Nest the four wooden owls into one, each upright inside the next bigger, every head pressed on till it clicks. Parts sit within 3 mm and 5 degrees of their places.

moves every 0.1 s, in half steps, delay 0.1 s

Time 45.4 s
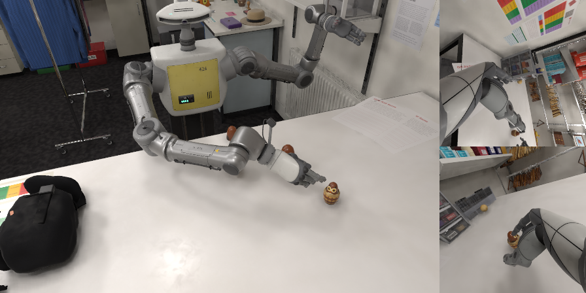C538 R559668435576556532540499408033t513516634i516585636m507547579r489544571e430658473 L620611572487491401409461516104t509510633i525388635m506387635r489387631e595690642

R419488582502488502500
R419490584502488502500
R419494584502488502500
R421496584500486502500
R423496584500486500500
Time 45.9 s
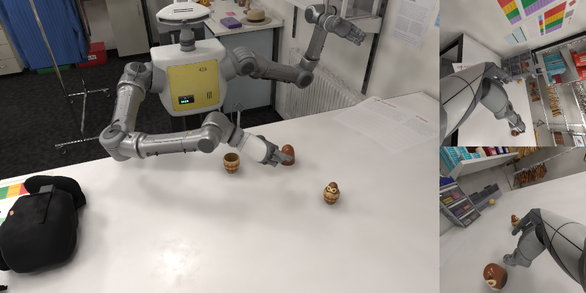C538 R537665457573556538547499412034t513516634i516585636m507547580r489544571e404658470 L620611572487491401409461516104t509510633i525388635m506387635r489387631e595690642

R423498584502488500500
R423502586502488502500
R425502586502488502500
R425504586502488502500
R425508586502488500500
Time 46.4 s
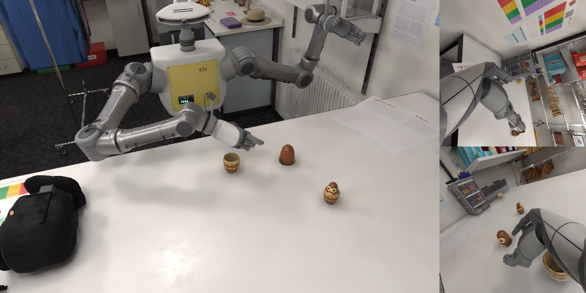C538 R517666479569557545555499416034t513516634i516585636m507547580r489544571e384658472 L620611572487491401409461516104t509510633i525388635m506387635r489387631e595690642

R427510588500488500500
R433514587500488502500
R439518583502488502500
R456520567
R474520546500494500500
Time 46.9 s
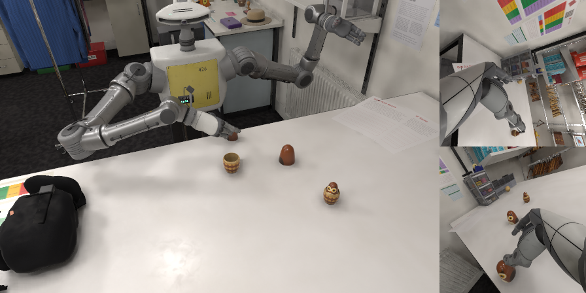C538 R499669503565557551562500422034t513516634i516585636m507547580r489544571e368660478 L620611572487491401409461516104t509510633i525388635m506387635r489387631e595690642

R488514527500494500500
hold
hold
hold
hold
